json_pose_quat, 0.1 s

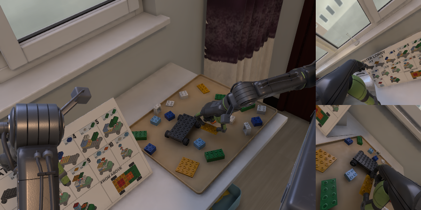R 394 -279 47, -1 0 -100, 100 -2 -1, 30, tips 16 17 108, 16 78 108, 6 45 63, -10 42 57, -22 41 52. L 533 248 365, 0 0 -100, -100 0 0, 96, tips 15 12 123, 21 -106 124, 4 -106 125, -13 -107 122, -28 -104 102. Base. Camera 116 385 835, 45 -59 -67, -84 -53 -9
{"right": {"position": [0.394, -0.279, 0.047], "rotation": [0.002, -0.715, -0.699, 0.005], "gripper": 0.030, "thumb": [0.016, 0.017, 0.108], "index": [0.016, 0.078, 0.108], "middle": [0.006, 0.045, 0.063], "ring": [-0.010, 0.042, 0.057], "little": [-0.022, 0.041, 0.052]}, "left": {"position": [0.533, 0.248, 0.365], "rotation": [0.001, 0.707, -0.707, -0.001], "gripper": 0.096, "thumb": [0.015, 0.012, 0.123], "index": [0.021, -0.106, 0.124], "middle": [0.004, -0.106, 0.125], "ring": [-0.013, -0.107, 0.122], "little": [-0.028, -0.104, 0.102]}, "base": [0.000, 0.000, 0.000]}

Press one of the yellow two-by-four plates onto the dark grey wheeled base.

{"right": {"position": [0.412, -0.271, 0.049], "rotation": [0.005, -0.621, -0.783, 0.000], "gripper": 0.014, "thumb": [0.016, 0.026, 0.105], "index": [0.017, 0.069, 0.105], "ring": [-0.010, 0.044, 0.056], "little": [-0.021, 0.041, 0.051]}, "left": {"rotation": [0.001, 0.707, -0.707, 0.000]}}
